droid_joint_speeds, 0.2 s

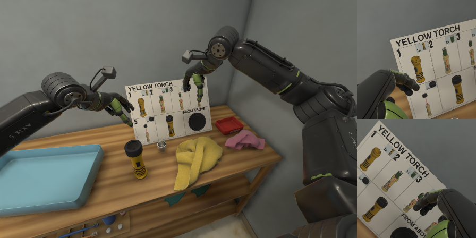R joints 98 55 -72 95 76 -82 33, 551 -277 284, 0 0 -100, 99 11 0, 76, tips 15 1 124, 24 92 126, 7 92 125, -10 40 66, -22 39 60. L joints 86 26 -71 92 -111 67 -110, 559 -22 240, -8 -49 -87, -99 11 3, 80, tips 15 1 125, 24 -94 126, 6 -94 125, -10 -40 66, -21 -39 59. Torso joints 351. Base. Head -22 38. Camera 103 -34 552, 73 -29 -62, -37 -93 0

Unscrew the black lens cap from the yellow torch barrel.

[0.12, -0.21, -0.24, 0.40, -0.32, -0.25, 1.08, 0.21, 0.000, 0.000, 0.000, 0.000, 0.000, 0.000, 0.000, 0.000, 0.000, 0.000, 0.000, 0.000, 0.000, 0.000, 0.000, -0.43, 0.48, 0.33, 0.12, 0.63, -0.53, -0.64, 0.16, 0.000, 0.000, 0.000, 0.000, 0.000, 0.000, 0.000, 0.000, 0.000, 0.000, 0.000, 0.000, 0.000, 0.000, 0.000, 0.006, 0.000, 0.000, 0.00, 0.00, 0.00]
